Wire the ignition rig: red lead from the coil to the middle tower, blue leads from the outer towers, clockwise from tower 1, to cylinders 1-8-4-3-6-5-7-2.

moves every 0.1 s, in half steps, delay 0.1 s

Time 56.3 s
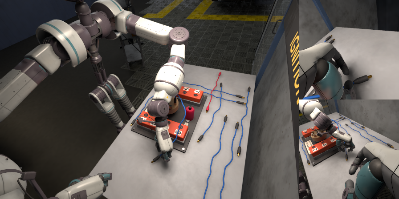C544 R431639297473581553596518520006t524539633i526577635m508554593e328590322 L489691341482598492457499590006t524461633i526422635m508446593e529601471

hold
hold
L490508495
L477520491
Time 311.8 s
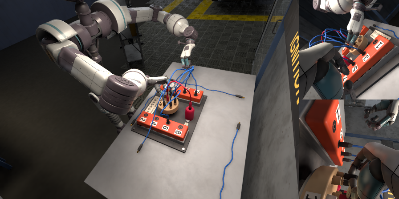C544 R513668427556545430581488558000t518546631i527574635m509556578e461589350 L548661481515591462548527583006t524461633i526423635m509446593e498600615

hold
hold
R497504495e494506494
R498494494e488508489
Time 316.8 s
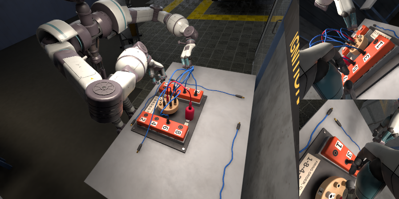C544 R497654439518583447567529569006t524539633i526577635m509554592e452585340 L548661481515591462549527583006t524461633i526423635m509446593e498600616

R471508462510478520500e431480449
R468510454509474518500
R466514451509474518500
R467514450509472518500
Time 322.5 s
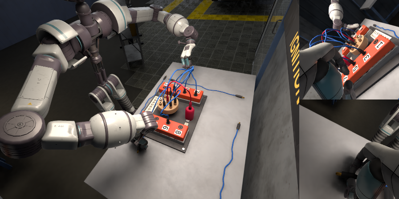C544 R461700356516597481421524556000t522545631i527572634m509554584e392585313 L548661481515591462549526583006t524461633i526423635m509446593e498600616

Re490516499
Rm500501497e481532500
R498502501e476540504
Re476540504
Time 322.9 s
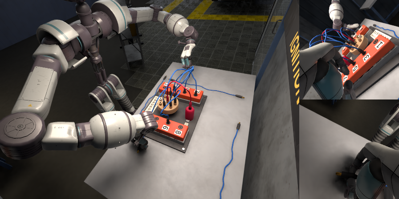C544 R461700356515597481420523556000t522545631i527572634m509554580e390589313 L548661481515591462549527583006t524461633i526423635m509446593e498600616

Re477540505
Re479542504
R503498501499500498500e480536506
Re481538508
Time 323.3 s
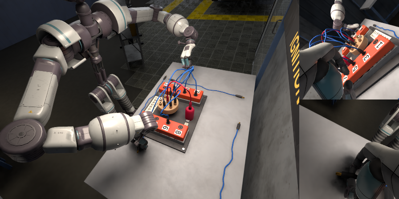C544 R461700356515597481420524556000t522545631i527572634m509555580e386597314 L548661480515591462549527583006t524461633i526423635m509446593e498600616

Re481538508
Re482538509
Re482538509
Re483538511
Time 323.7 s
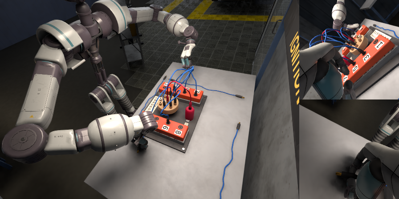C544 R461700356515597481421524556000t522545631i527572634m509555580e382605316 L548661481515591462549527583006t524461633i526423635m509446593e498600616

Re484540513
Re484538513
Re485538514
Re485540514
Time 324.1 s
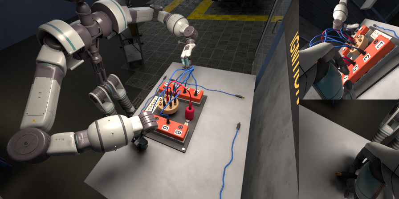C544 R461699356516597481421524556000t522545631i527572634m509555580e378613318 L548661480515591462549527583006t524461633i526423635m509446593e498599616

Re486540516
Re486542516
Re488540518
Re487542520
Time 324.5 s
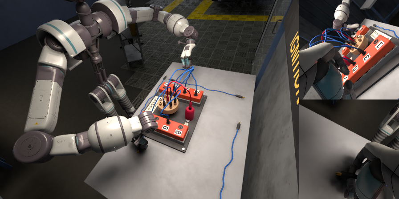C544 R461699355516597481420524556000t522545631i527572634m509555580e375621321 L548661481515591462549527583006t524461633i526423635m509446593e498600616

Re488542522
R500496500e490536518
R500484500e495516508
R499466506501502497500
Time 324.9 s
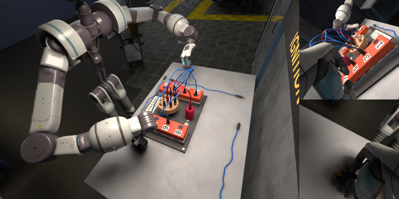C544 R461699356515597481420524556000t522545631i527572634m509555580e373629325 L548661481515591462549527583006t524461633i526423635m509446593e498600616

R493452522505504497500
R485448543513506494500
R477450567521510489500
R472452582526514485500
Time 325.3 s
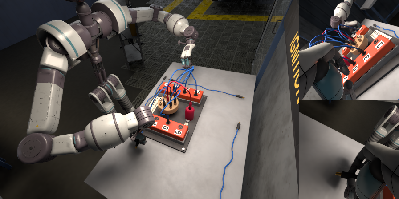C544 R460691360518597484422524559000t522545631i527572634m509555580e370627325 L548661480515591462549527583006t524461633i526423635m509446593e498600616

R472454585530516483500
R477456579530516483500
R482460571530516480500e437484503
R488462563529518479500e434482505
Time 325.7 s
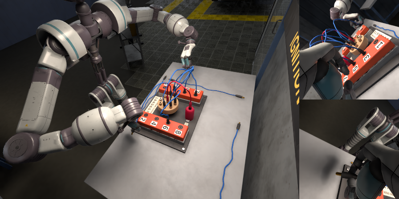C544 R455681378528596499432520570000t522545631i527572634m509555580e359624324 L548661481515591462549527583006t524461633i526423635m509446593e498600616

R492466553528518477500
R496466545527518475500
R501470538525520476500
R507472529524520475500
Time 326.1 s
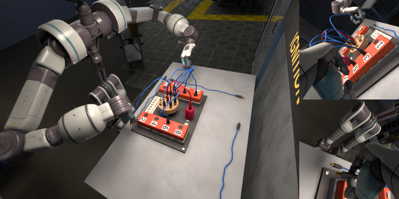C544 R454673390543589512445516582000t522545631i527572634m509555580e346619324 L548661481515591462549527583006t524461633i526423635m509446593e498600616

R511474524523520473500
R516476521523520473500
R524480515523520473500
R536484508523520473500
